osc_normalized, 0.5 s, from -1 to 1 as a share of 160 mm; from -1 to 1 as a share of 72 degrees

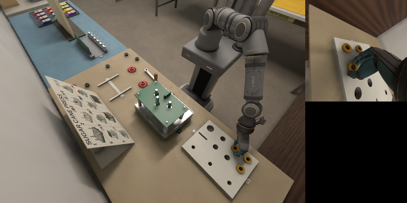R 438 470 35, 0 0 -100, 82 57 0, 26, tips 13 18 104, 17 56 105, 3 56 105. Base. Camera 846 324 718, -38 -40 -83, -71 70 -1

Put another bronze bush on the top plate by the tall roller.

[0.020, -0.050, 0.339, 0.000, -0.001, -0.021, 0.74, 0.000, -0.033, 0.012, 0.003, 0.018, 0.006, -0.001, 0.013, 0.006, 0.000, 0.000, 0.000]
